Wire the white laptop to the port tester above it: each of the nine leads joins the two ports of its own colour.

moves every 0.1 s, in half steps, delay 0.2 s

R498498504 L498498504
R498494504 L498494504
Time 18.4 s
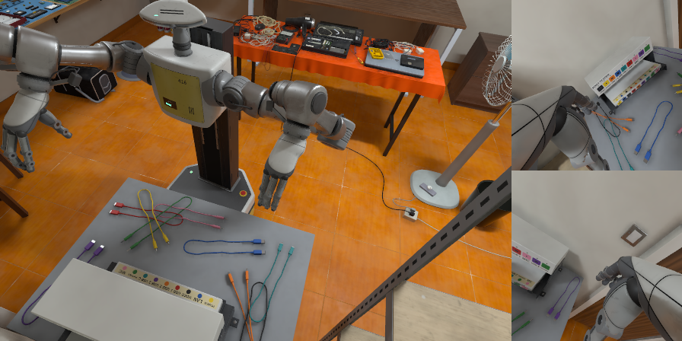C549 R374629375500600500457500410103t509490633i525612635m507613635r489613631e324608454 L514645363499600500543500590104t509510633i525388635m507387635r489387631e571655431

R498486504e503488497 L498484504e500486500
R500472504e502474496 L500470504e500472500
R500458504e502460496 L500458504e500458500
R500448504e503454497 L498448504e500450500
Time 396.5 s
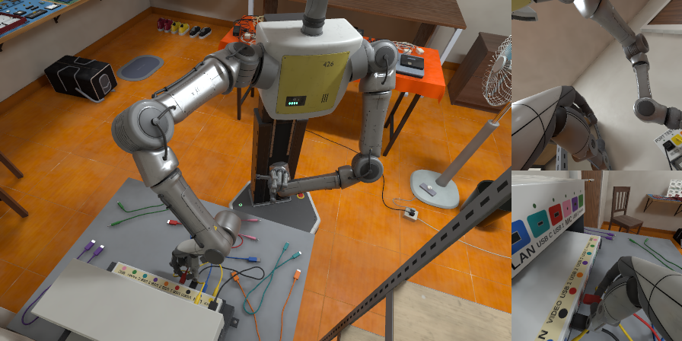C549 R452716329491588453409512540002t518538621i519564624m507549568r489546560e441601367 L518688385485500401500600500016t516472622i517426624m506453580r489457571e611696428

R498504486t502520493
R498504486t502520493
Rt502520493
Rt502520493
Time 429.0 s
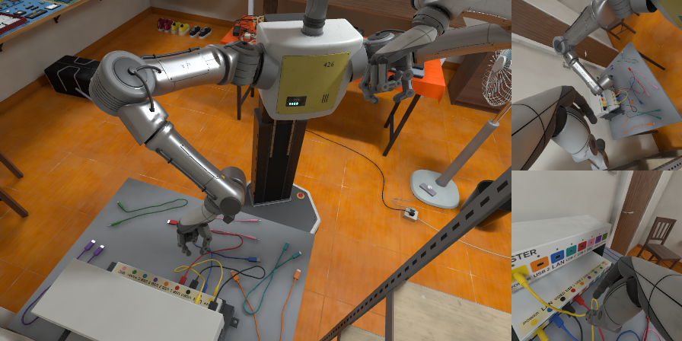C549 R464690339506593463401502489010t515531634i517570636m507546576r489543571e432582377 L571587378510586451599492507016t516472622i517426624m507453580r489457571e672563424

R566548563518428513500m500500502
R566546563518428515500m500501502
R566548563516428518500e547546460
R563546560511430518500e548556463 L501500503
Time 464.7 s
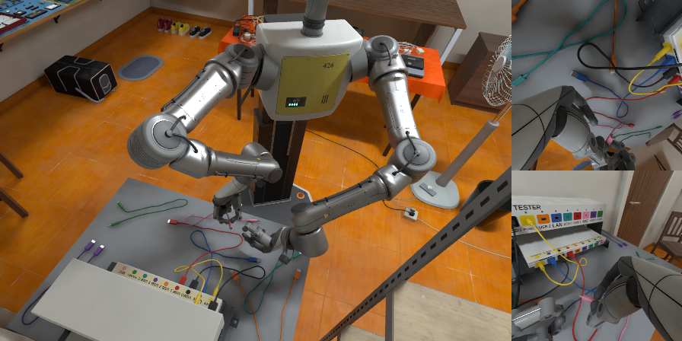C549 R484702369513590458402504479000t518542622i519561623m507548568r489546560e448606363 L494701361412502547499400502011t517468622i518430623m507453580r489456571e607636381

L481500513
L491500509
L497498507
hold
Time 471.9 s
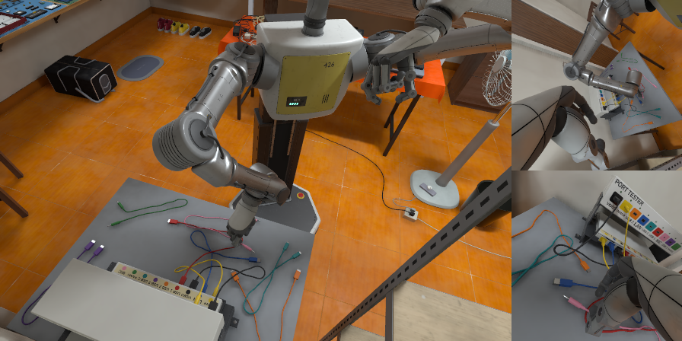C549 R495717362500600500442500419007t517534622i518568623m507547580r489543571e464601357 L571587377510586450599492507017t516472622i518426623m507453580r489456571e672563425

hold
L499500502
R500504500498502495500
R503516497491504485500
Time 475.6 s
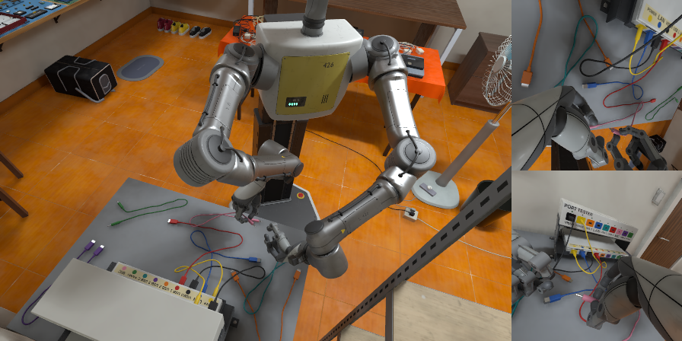C549 R499703372503596471419485444000t518542622i520561623m507549568r489547560e474609355 L512699360441505581514403517010t517468622i518430623m507453580r489457571e606637382

Rt500506498
hold
hold
L502492510482484485500e535448485
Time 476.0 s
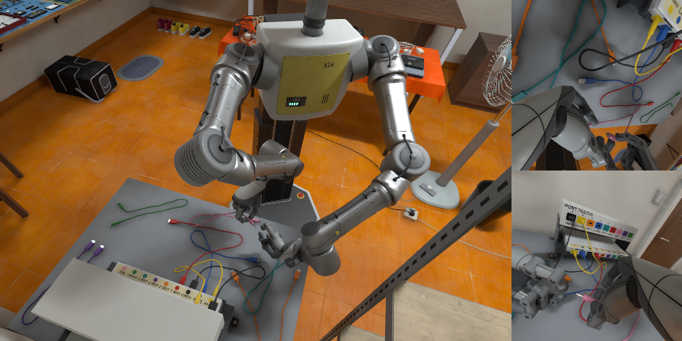C549 R499703372503596471419485444000t518541622i519561623m507549567r489547560e474609355 L509702362436500577514402511010t517468622i518430623m507453580r489457571e606641383

L502484521469470472500e559392477
L497484530474474479500e540402481
L486496531488488492500e500458491
L478506525e484496497
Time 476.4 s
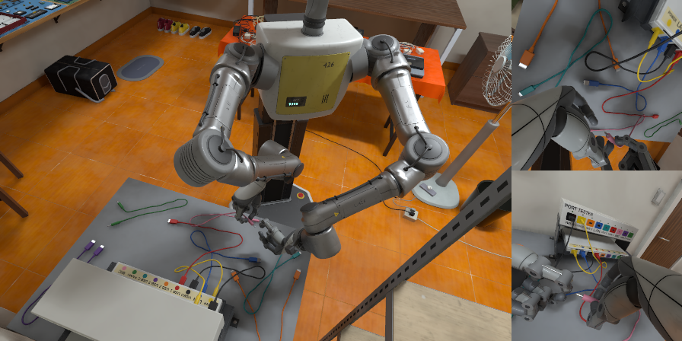C549 R499703372503596471419485444000t518541622i519561623m507549567r489547560e474609355 L508701364428517567500403525010t517468622i518430623m507453580r489457571e613630381

R500498500 L477504520e481504498
L484504517e487506499
Rt500506497 L489500515e487506499
Rt500506497 Le496506500
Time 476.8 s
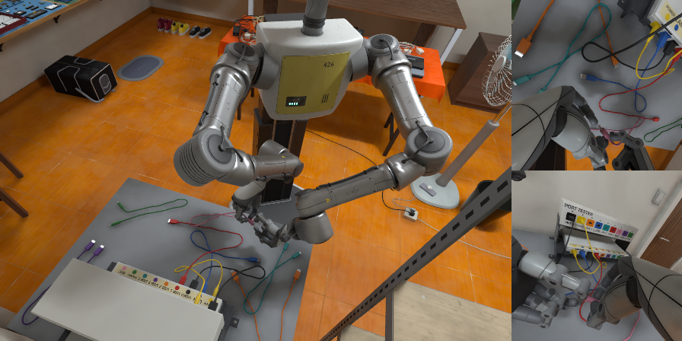C549 R499703372503596471419485444000t518541622i519561623m507549567r489547560e474609355 L504702369426520564498404527010t517468622i518430623m507453580r489457571e612624379

Rt500506498 L498498505
Rt500506498 L501500503
Rt500506498
Rt500507498 Lt500499500
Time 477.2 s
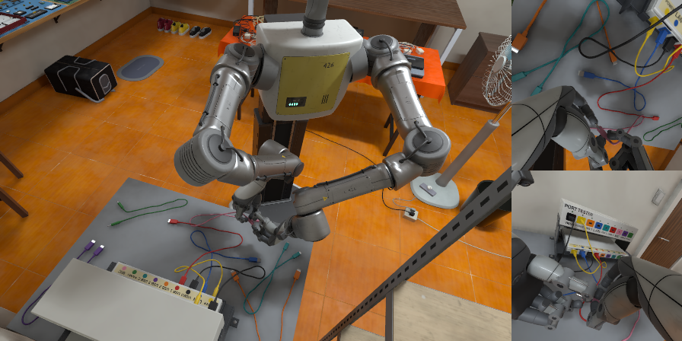C549 R499703372503596471419485444000t518541622i519561623m507549567r489547560e474609355 L503702370426520564498404527010t517468622i518430623m507453580r489457571e611624379

Rt500507498 L499498502t501496500i501504500
Rt500507498 L496498500t501495500
Rt500506497 Lt501495500i501504500
Rt500506497 Lt501495500i500504500
Rt500506498 L501496503t501495500i500504500
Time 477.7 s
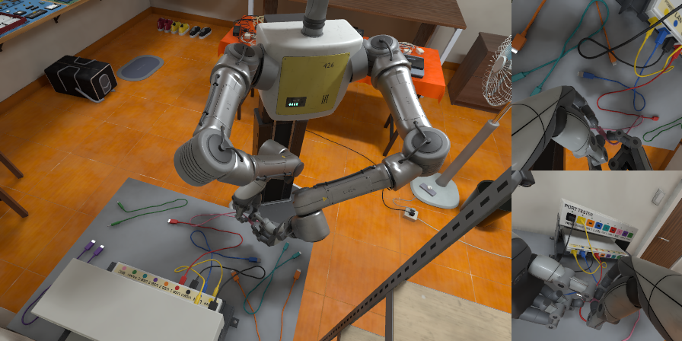C549 R499703372503596471419485444000t518541622i519561623m507549567r489547560e474609355 L502702370426520564498404527006t517465622i519433623m507453580r489457571e610624379

Rt500506498 Lt501495500i500504500
Rt500506498 Lt500501500i500504500
Rt500506498 Lt500497499i500503499
Rt500506498 Lt500492497i501506497m500500497r500500497
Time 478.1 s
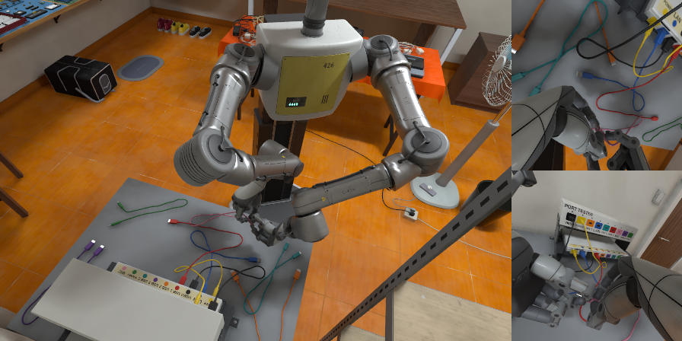C549 R499703372503596471419485444000t518541622i519561623m507549567r489547560e474609355 L502702369426520564498404527000t518460623i519436624m507453580r489457571e610624379

Rt500506498 Lt501488495i502509495
Rt500507498 Lt501491496i502507496
Rt500507497 Lt500497499i500503499m500500501r500500501
Rt500507497i501493497 Lt500501501i499499501m500500502r500500502
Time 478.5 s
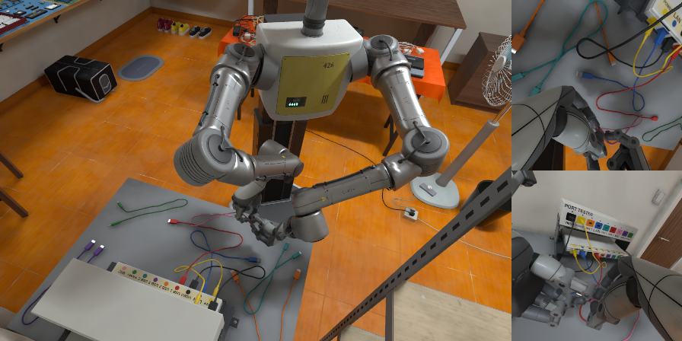C549 R499703372503596471419485444000t518541622i519561623m507549567r489547560e474609355 L502702370426520564498404527000t518459622i519438623m507453578r489457569e610624379

Rt500507497 Lt499502501i499499501r500500502
Rt500507497 Lt500502500i500499500
Rt500507497 Li500499500
Rt499507497 Lt500503500i500497500
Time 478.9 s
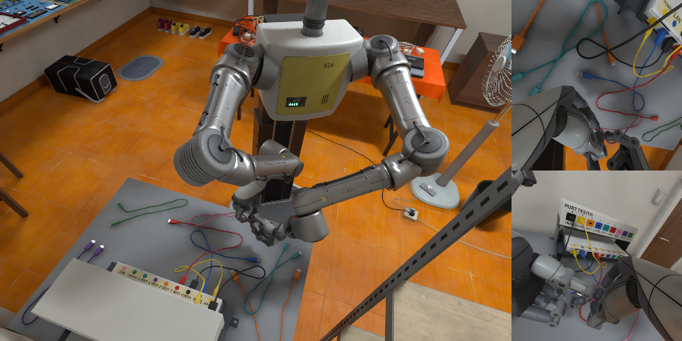C549 R499703372503596471419485444000t518542622i519561623m507549567r489547560e474609355 L502702369426520564498404527000t518460623i519437624m507453579r489457570e610624379

Rt499507497
Rt499507497 Lt500503500
Rt499507497 Lm500500501
Rt499507497 L501498503r500500501
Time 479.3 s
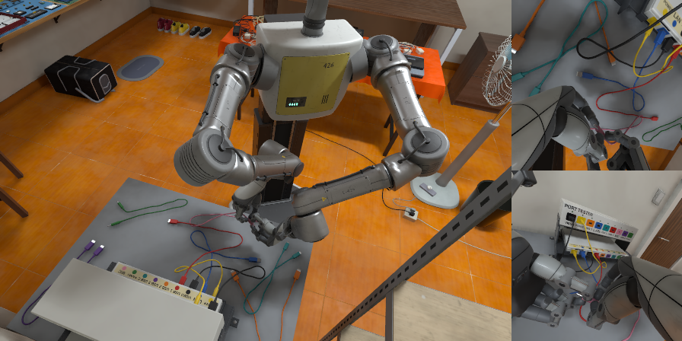C549 R499703372503596471419485444000t518542622i519561623m507549567r489547560e474609355 L502702369426520564498404527003t517463623i519434624m507453579r489457571e610624379

Rt499507497 L498498504
Rt499507497 L494500504
Rt499507497
Rt499507497 L498498504
Rt499507497
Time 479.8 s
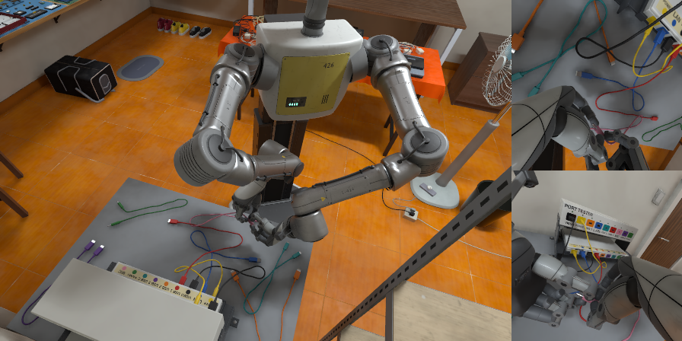C549 R499703372503596471419485444000t518541622i519561623m507549567r489547560e474609355 L501702370426520564498404527005t517465623i519433624m507453580r489457571e609625379

Rt499507497
Rt499507497 Lt500498500i500501500
Rt499507497 Lt501495500i500505500
Rt499507497 Lt501494500
Rt499507497 Lt501494500i501506500
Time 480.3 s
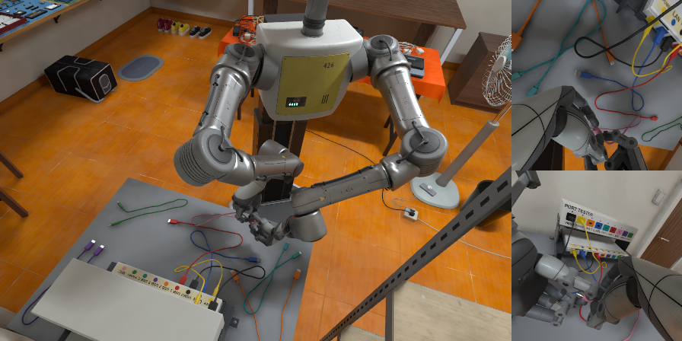C549 R499703372503596471419485444000t518541622i519561623m507549567r489547560e474609355 L501702370426520564498404527004t517464623i519434624m507453580r489457571e609625379

Rt499507497 L501498503t500498499i500502499
Rt499507497 Lt500495498i501506497m500500499r500500499
Rt499507497 Lt501491496i502509495m500500496r500500497
Rt499507497 Lt501489495i502511494
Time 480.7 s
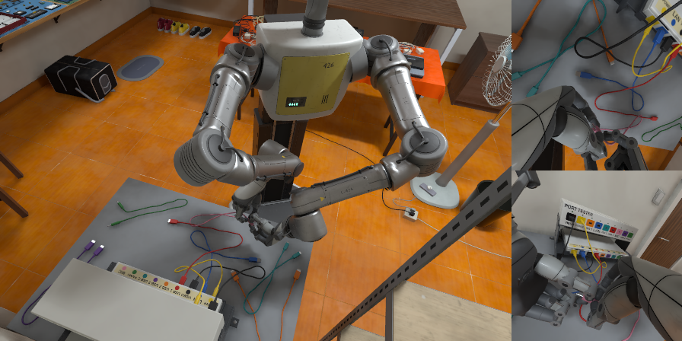C549 R499703372503596471419485444000t518541622i519561623m507549567r489547560e474609355 L501702370426520564498404527000t518460623i519437624m507453580r489457571e609625379

Rt499507497 Lt501489496m500500496r500500497
Rt499507497 Lt501488495m500500497r500500497
Rt499507497 Lt501488496i502509496m500500497r500500497
Rt499507497 Lt501488496m500500497r500500497
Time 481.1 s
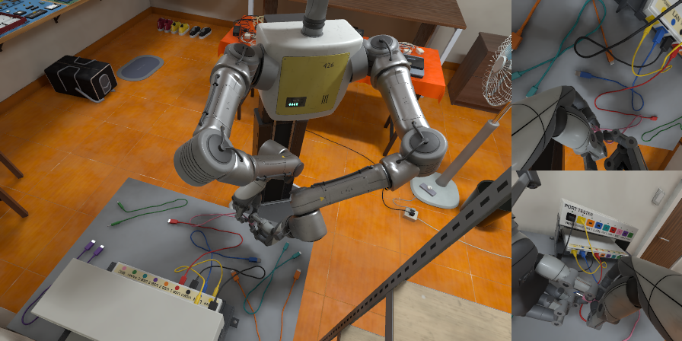C549 R499703372503596471419485444000t518541622i519561623m507549567r489547560e474609355 L501702370426520564498404527000t518460622i519439623m507453575r489457568e609625379

Rt499507497
Rt499508497i501492497 Lt501488495i501510495m500500497r500499497
Rt500510496i502491496
Rt499510496 Lt501488495m500500497r500499498
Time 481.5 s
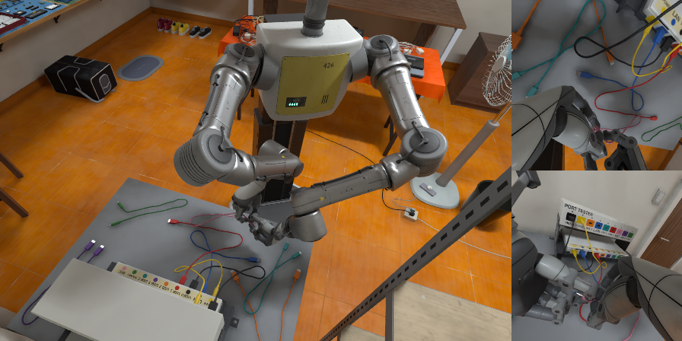C549 R499703372503596471419485444000t518541622i519561623m507549567r489547560e474609355 L501702370426520564498404527000t518460623i520439624m507453572r489457564e609625379

Rt499507497i501494497
Rt499506497 Lt501488495m500499498r500499498
Rt499503499i500497499
Rt500500499i501500500
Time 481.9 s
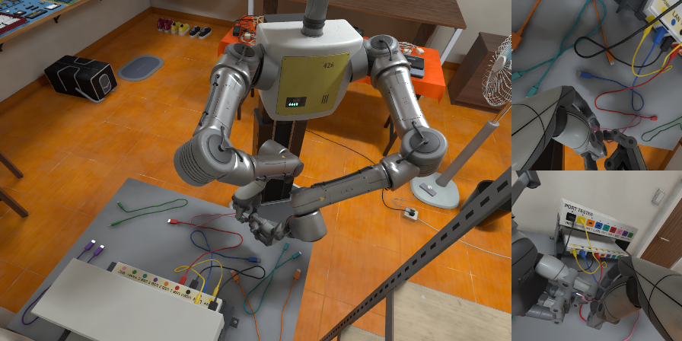C549 R499703372503596471419485444000t518542623i519561623m507549567r489547560e474609355 L501702370426520564498404527000t518460622i519439623m507453568r489455562e609625379

Rt500499500i500501500 Lt501488495m500499500r500498500
Ri500501500
Rt500498500i500501500
Rt500497500i500503500
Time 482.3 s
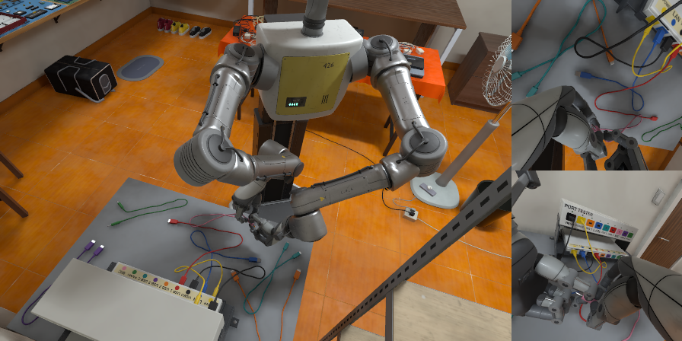C549 R499703372503596471419485444000t518541622i519561624m507549567r489547560e474609355 L501702370426520564498404527000t518459622i519439623m507451568r489454560e609625379

Rt499494500i499506500m500499503r500499502
Rt499493500i499506500m500499506r500498505
Rm500499506r500499506
Rm499500507r500499506
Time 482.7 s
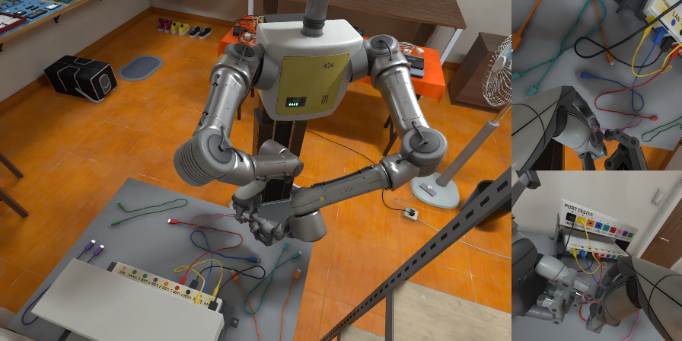C549 R499703372503596471419485444005t517536622i519566624m507548569r489546562e474609355 L501702370426520564498404527000t518459622i519439623m507451568r489453561e609625379

Rm499500506r500499505
Rm500499505r500499504
Rm500500502
Rm500500502 L501498503502500501500
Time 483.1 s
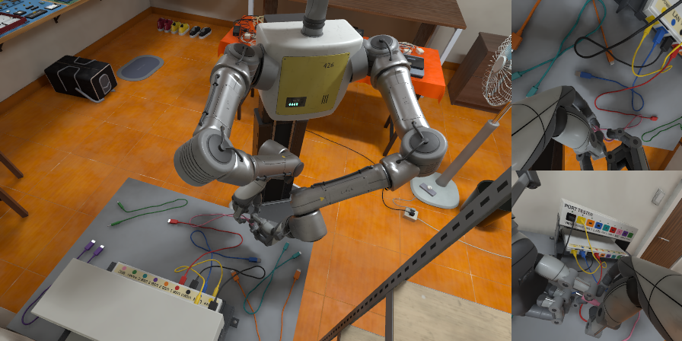C549 R499703372503596471419485444009t517532622i518569624m506548578r489544569e474609355 L501702370426520564498404527000t518459622i519439623m507451568r489453561e609625379

R501500503495496496500m500500501e514494498 L501502503512500512500
R501502503489488491500e526490496 L501508503528500526500
R501500503486482487500 L505508502526500525500
R501500503486482487500
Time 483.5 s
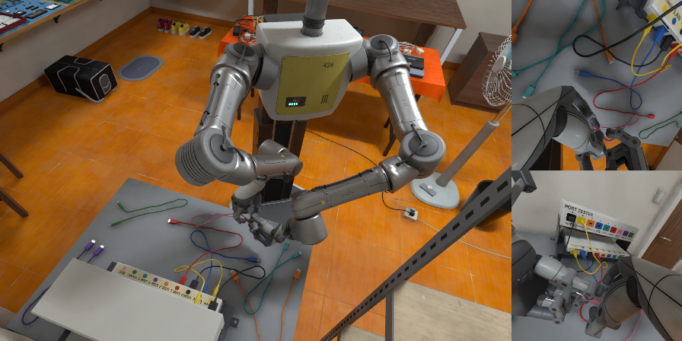C549 R499703372506595469420486442009t517532622i518569624m507547580r489544571e475609355 L500702370425512565503402522000t518459622i519439623m507451568r489453561e610628380

R497500501485482489500e501510498
R497502503485484489500
R498500504489488491500
hold
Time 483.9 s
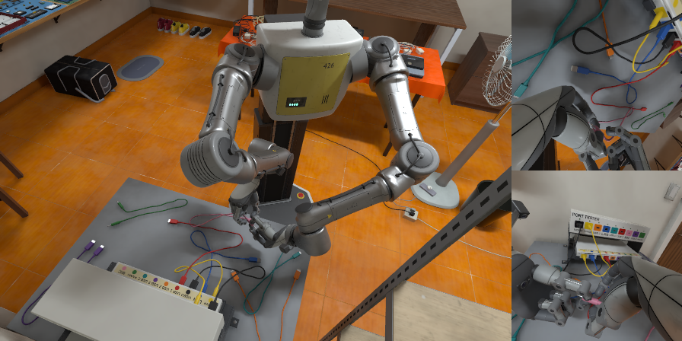C549 R499703372518591462427486433009t517532622i518569624m507547580r489544571e478610355 L501703370425500566511401513000t518459622i519439623m507451568r489453561e612639383

hold
hold
hold
hold
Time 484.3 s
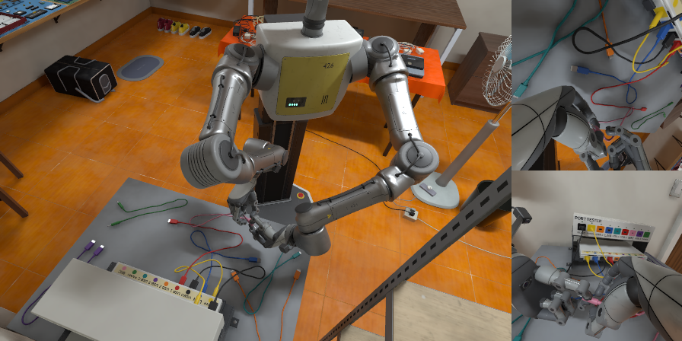C549 R499703372523588459429487431009t517532622i518569624m507547580r489544571e478611355 L501703370425500566511401513000t518459622i519439623m507451568r489453561e612639383

hold
R503500499502510501500t500501500i500499500
R503504499502520501500t501504500i500496500e512496497
R503502499502516501500t501505500i500495500
Rt501505500i500495500
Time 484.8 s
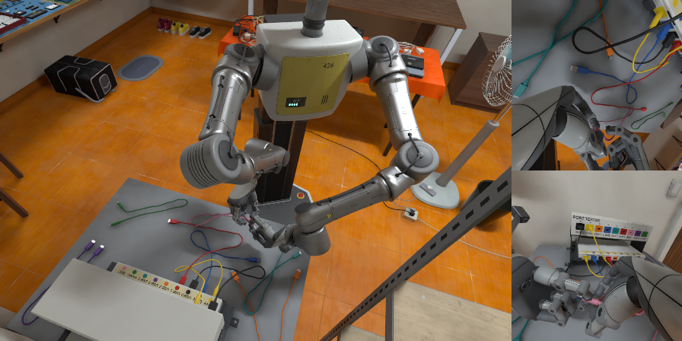C549 R499704371521589459426487434009t517533622i518568624m507547580r489544571e477611355 L501703370425500566511401513000t518459622i519439623m507451568r489453561e612639383

Rt501505500i501495500
Rt501505500i501495500
Rt500501500i500494500
Rt500503499i500496498
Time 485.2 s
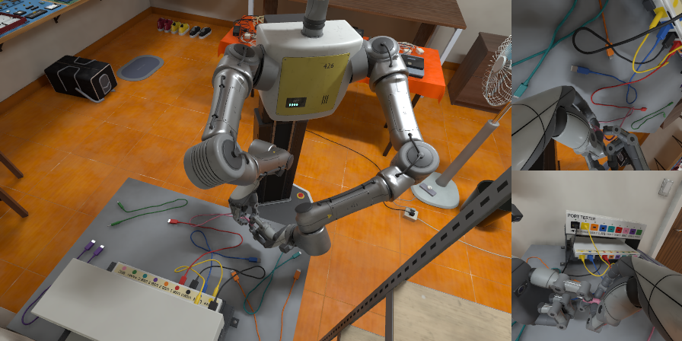C549 R499704371518589459423487438000t518539623i519563624m507547580r489544571e479611354 L501703370425500566511401513000t518459622i519439623m507451568r489453561e612639383

Rt501510496i502491494m500500497r500500498
Rt502516493i503487491r500500497
Rt502516493i503486492m500500496r500500497
Rt501516494m500500497r500500497 Lt501491496i501507497
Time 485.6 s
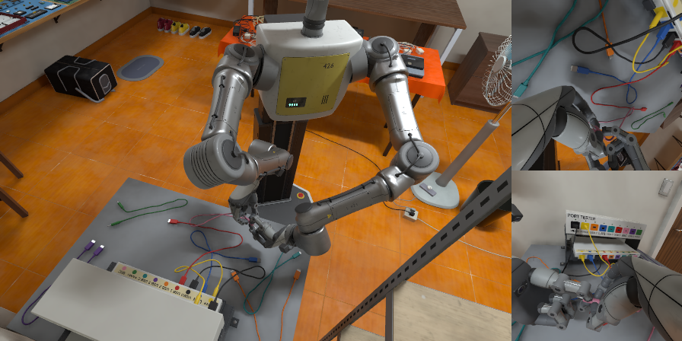C549 R499704371518589459423487438000t518540622i519560623m507547578r489544570e479611354 L501703370425500566511401513000t518459622i519439623m507451568r489453561e612639383

Rt501515494m500500497r500500497 Lt500497499i500502499
Rt501514494m500500497r500500497 Lt500501500i500499500
Rt502514494i500485492m500500497r500501497
Rt502514495m500500497r500501497 Li500499500
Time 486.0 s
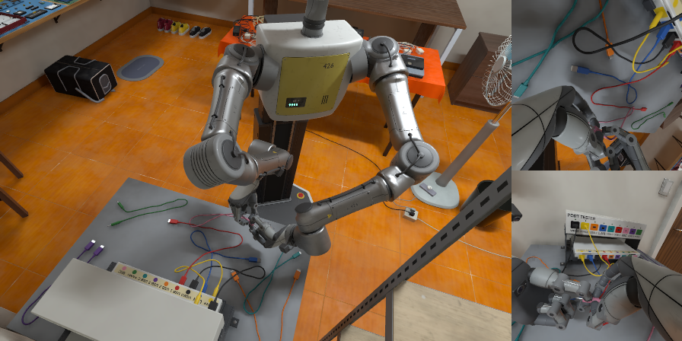C549 R499704371518589459423487438000t518541622i522561624m507547574r489544566e479611354 L501703370425500566511401513000t518460622i519438623m507451568r489453561e612639383

Lt500500499i500499500
Rt501510496i494490494m500500497r500501497 Lt500502500i500497500
Rt502507497i493492495m500501497 Lt499507500i499494500m500501504r500501503
Rt502507497r500501498 Lt498511500i498491500m500502507r500503506
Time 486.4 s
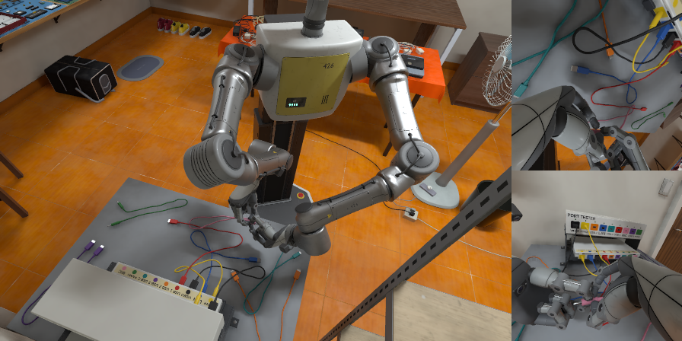C549 R499704371518589459423487438000t518542622i527559624m507547571r489545562e479611354 L501703370425500566511402513002t518462622i519437623m507451568r489453561e612639383

Rt502507497i500494497m500501499 Lt499508500i499492500m500502508r500503507
Rt503507498 Lm499500506r500502506
Rt503507498 Lm499500505r500501504
Rt503507497 Lr500500503
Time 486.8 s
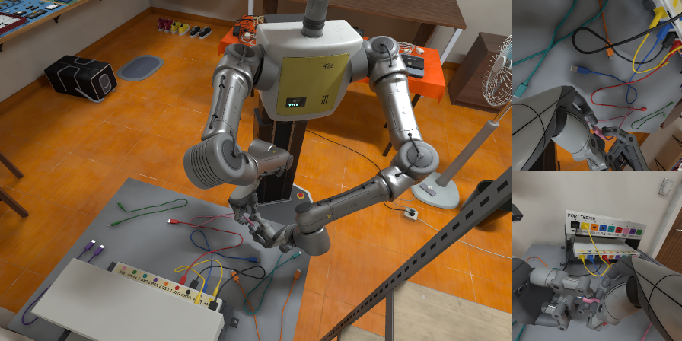C549 R499704371518589459423487438000t518540622i519561624m507548568r489546560e479611354 L501703370425500566511401513015t516472622i518427623m507453576r489456567e612639383

Rt503507497 Lm500500502
hold
L507498499
L515498491
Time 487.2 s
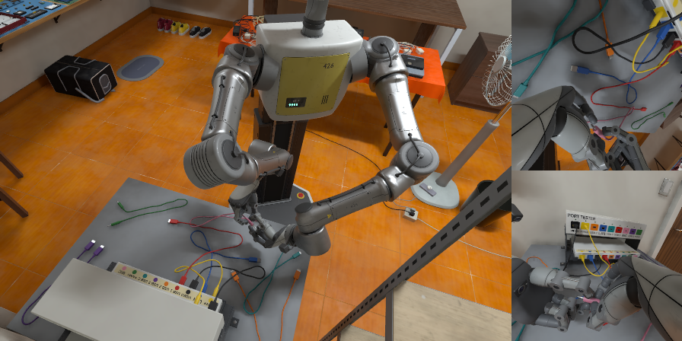C549 R499704371518589459423487438000t518540622i519561624m507548568r489546560e479611354 L501703370425500566511401513016t516472622i518426623m506453580r489456571e612639383

L525498483
R501496503 L533498476
R501486503 L536498475
R501472503 L534496474
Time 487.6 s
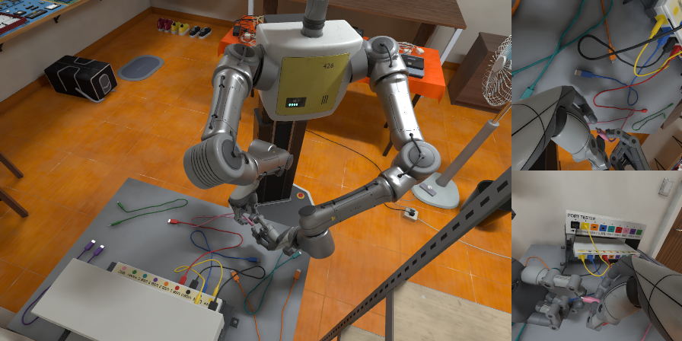C549 R499704371518589459423487438000t518540622i519561624m507548568r489546560e479611354 L504703367425500566511401513016t516472622i518426623m507453580r489456571e613639383

R496458500500504500500 L531482475491508500500
R482452496500508500500 L533466471481518498500
R446466488501520498500 L546438462466530498500e500438485
R409484478502532496500 L560414455455540497500
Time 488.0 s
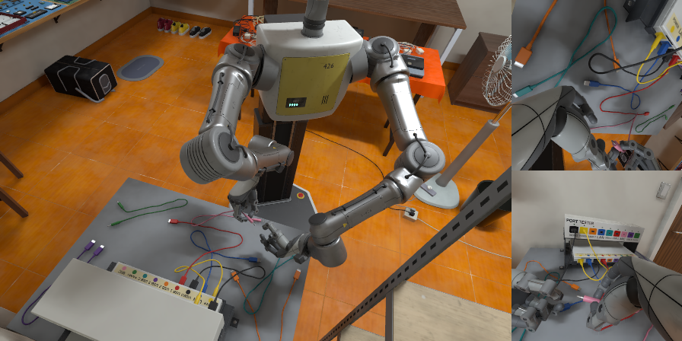C549 R498698371518589458422487439000t518540622i519561624m507548568r489546560e478606355 L511701361427503568512402517016t516472622i518426623m507453580r489456571e616639383

R385496472502542495500 L569392459448548494500
R379502471502544495500t502509497i501492496e368446554 L569382474443552494500
R381502472502544495500t503510497i502491496e368454567 L567372493443552494500e544384500
R381502472502544495500t503512496i502489495e360472585 L565368512445552495500e550382512
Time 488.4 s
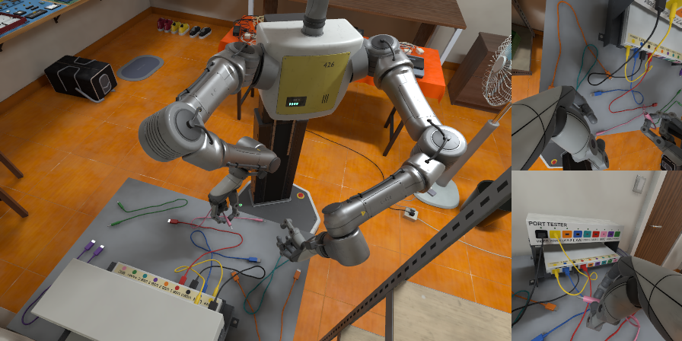C549 R479695365511589457409491459000t518540622i519561624m507548568r489546560e459596360 L524684353450530581517411543016t516472622i518426623m507453580r489456571e619623380

R382502470502544495500t503513495i503488493e357488602 L560368527445552495500e553386518
R379504471501544494500t503514494i503486492e369502607 L553368538445554495500e555390529
R377504470499544493500t503514494i503485492e401500596 L551368543443556496500e553394538
R377502470499544493500i501485492 L551368547443560496500
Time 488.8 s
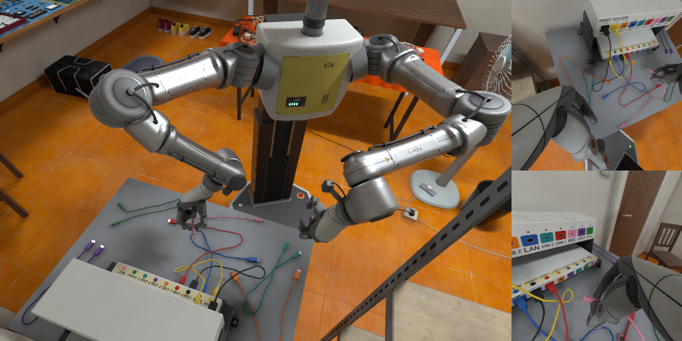C549 R454697359501590457401496489000t518541622i521561624m507548568r489546560e430589377 L538659355481564574534433566016t516472622i518426623m507453580r489456571e630598382

R383502468499544493500 L554372551441564495500
R384504469498544495500t503514494i493487491 L554372551440566497500
R394514471497540497500 L555372552440568497500e563434564
R412524475497532497500t504514494 L555374554440568497500e566442572
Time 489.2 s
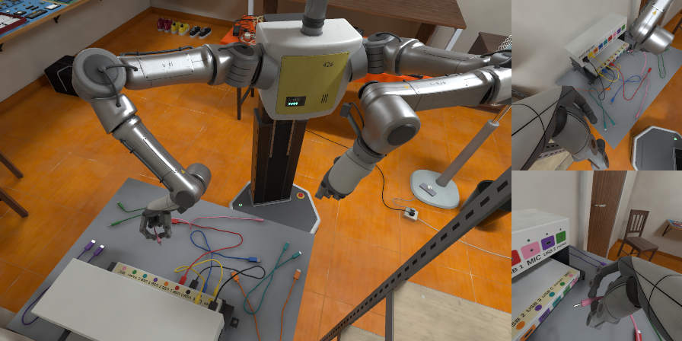C549 R428698352492590458402501521000t518542621i529558623m507548568r489546560e413588395 L549634363509590542562462568016t516472622i518426623m507453580r489456571e642577392

R448536483499518497500t505515494i502487493 L556378554441568495500e569456576
R480546491t505515494 L559380553443568496500e573470580
R497548497t504514494 L558386551444564497500e571482581
R501548498499500502500t504514494i500486492 L554396545449560496500e565492578
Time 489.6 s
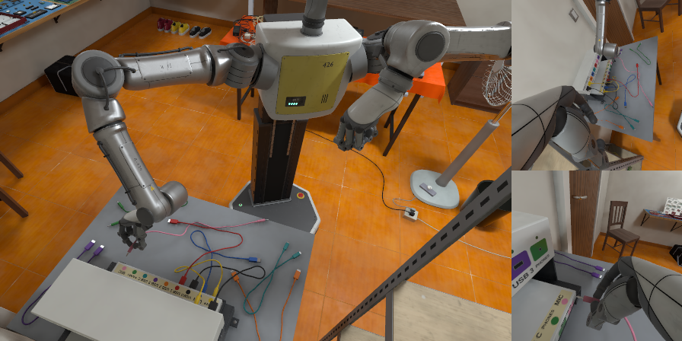C549 R412704347487590459408504539000t518541622i521560623m507548568r489546560e410591398 L561608371520597491589485543016t516472622i518426623m507453580r489456571e657565407

R501542498t505514494i500485492 L541422536461546498500e548502559
R501534498t505514494i501486492 L527450523477528498500
R501520498t505512495i502489494 L512476512489514499500
Rt504507498i501493497
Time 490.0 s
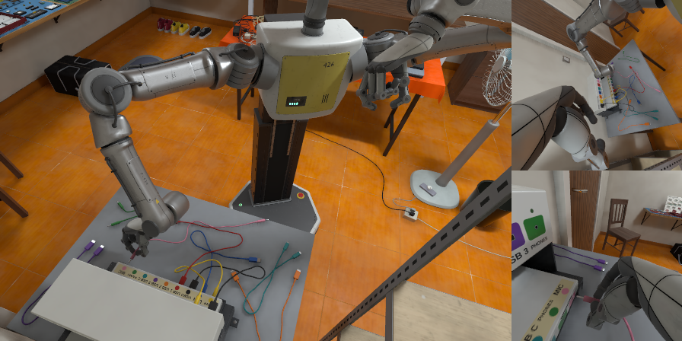C549 R412714346486590459408503539000t518541622i519560624m507548568r489546560e414597391 L570589377512588453599492511016t516472622i518426623m507453580r489456571e671562423

R501498503t504506498i501494497 L501498503
Rt503506498
Rt503506498
Rt503506498
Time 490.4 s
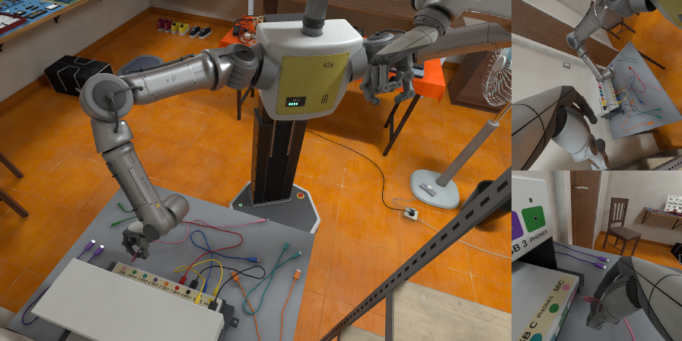C549 R411716346486590459408503539000t518541622i519562624m507548568r489546560e415599390 L571587378510586450599492507016t516472622i518426623m507453580r489456571e673563426

R502496501t503506498 L503500503
Rt503506498
R502496501t503506498
Rt503506498
Rt503506498
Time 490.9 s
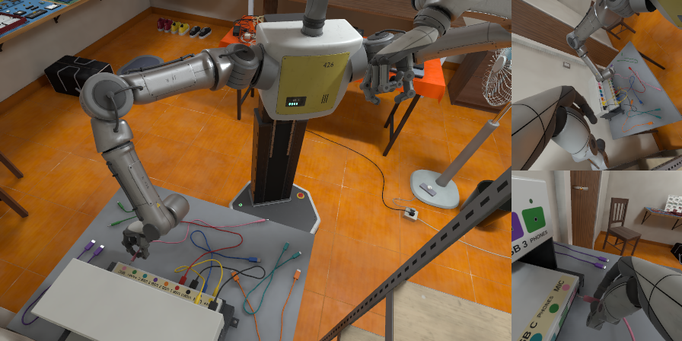C549 R411716346486590459408503539000t518541622i519562624m507548568r489546560e415599390 L571587378510586451599492507016t516472622i518426623m507453580r489456571e673563426

Rt503506498
R502496501498498499500t503506498
R501496498496494500500t503506498
Rt503506498
R501498498t503506498
R499498497t503506498
